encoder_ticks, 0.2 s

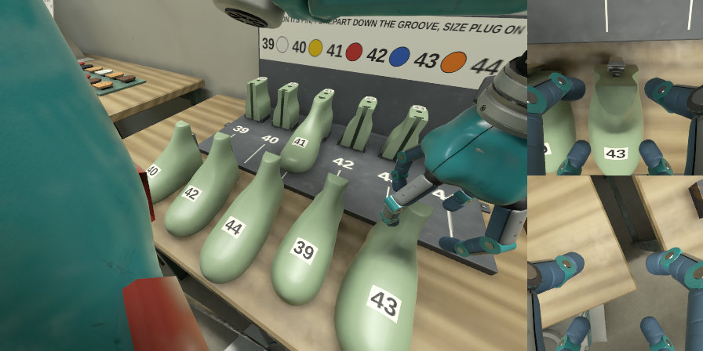R joints 80 88 -86 136 -107 67 29, 383 -325 225, 31 -1 -95, -72 -66 -23, 65, tips 0 -40 123, 39 0 123, 0 39 123, -39 0 123. L joints 67 26 -73 111 -118 96 67, 362 52 127, 13 5 -99, 88 -46 10, 63, tips 0 38 123, 38 0 123, 0 -38 123, -38 0 123. Torso joints 513. Base. Head 51 43. Camera 128 64 312, 46 57 -68, 78 -63 0
2964,3055,1070,3600,831,2806,2382,65,0,-40,123,39,0,123,0,39,123,-39,0,123,2807,2341,1221,3306,711,3141,2814,63,0,38,123,38,0,123,0,-38,123,-38,0,123,513,0,0,2048,2628,2537

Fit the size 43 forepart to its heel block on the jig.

2964,3055,1070,3600,831,2806,2382,66,0,-39,123,40,0,123,0,40,123,-40,0,123,2788,2335,1199,3291,684,3119,2805,41,0,26,123,26,0,123,0,-26,123,-26,0,123,513,0,0,2048,2628,2537
